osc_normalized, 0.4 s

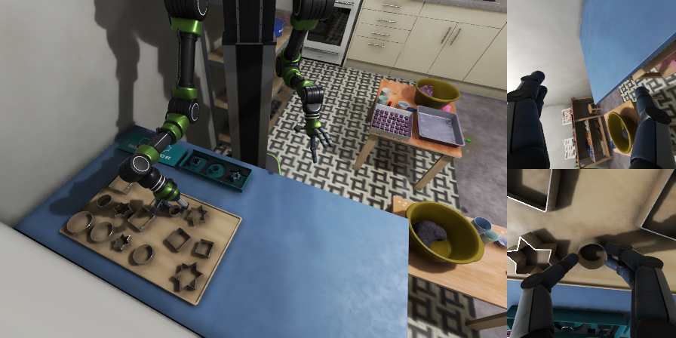R 604 -293 833, 0 0 -100, -22 -98 0, 37, tips 0 -27 145, 12 27 147, -12 27 147. L 422 274 941, 94 14 -32, -31 -5 -95, 126, tips 0 75 145, 12 -74 147, -12 -74 147. Base. Camera 1058 -22 1612, -64 3 -77, 3 100 1

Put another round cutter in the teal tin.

[-0.068, 0.045, 0.280, 0.000, 0.000, 0.000, 0.64, 0.000, 0.000, 0.000, 0.000, 0.000, 0.000, 0.000, 0.000, 0.000, 0.000, 0.000, 0.000, 0.000, 0.000, 0.000, -1.00, 0.000, 0.000, 0.000, 0.000, 0.000, 0.000, 0.000, 0.000, 0.000, 0.000, 0.000, 0.000]
